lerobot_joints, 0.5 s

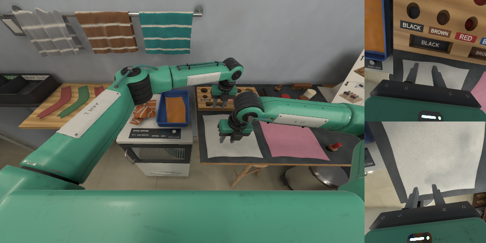R joints 79 53 -85 137 -99 92 -97, 393 -196 913, 2 0 -100, -1 -100 0, 36. L joints 88 -11 -92 61 87 -87 72, 599 -196 918, 3 0 -100, -1 -100 0, 36. Torso joints 600. Base. Head 0 52. Camera 131 -3 1384, 61 0 -79, 0 -100 0
{"right_j1.pos": 79.1, "right_j2.pos": 53.3, "right_j3.pos": -85.2, "right_j4.pos": 136.7, "right_j5.pos": -98.5, "right_j6.pos": 91.9, "right_j7.pos": -96.7, "right_grip.pos": 33, "left_j1.pos": 88.0, "left_j2.pos": -11.2, "left_j3.pos": -92.1, "left_j4.pos": 61.2, "left_j5.pos": 87.3, "left_j6.pos": -87.0, "left_j7.pos": 72.1, "left_grip.pos": 33, "t1.pos": 599.9, "forward.pos": 0.0, "left.pos": 0.0, "turn_left.pos": 0.0, "pan.pos": 0.1, "tilt.pos": 51.9}

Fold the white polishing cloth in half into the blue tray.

{"right_j1.pos": 75.4, "right_j2.pos": 62.0, "right_j3.pos": -86.9, "right_j4.pos": 140.1, "right_j5.pos": -102.2, "right_j6.pos": 89.0, "right_j7.pos": -102.2, "right_grip.pos": 33, "left_j1.pos": 84.9, "left_j2.pos": -17.7, "left_j3.pos": -92.9, "left_j4.pos": 55.3, "left_j5.pos": 86.0, "left_j6.pos": -86.2, "left_j7.pos": 73.3, "left_grip.pos": 33, "t1.pos": 599.9, "forward.pos": -0.1, "left.pos": 0.0, "turn_left.pos": 0.0, "pan.pos": 0.2, "tilt.pos": 51.9}
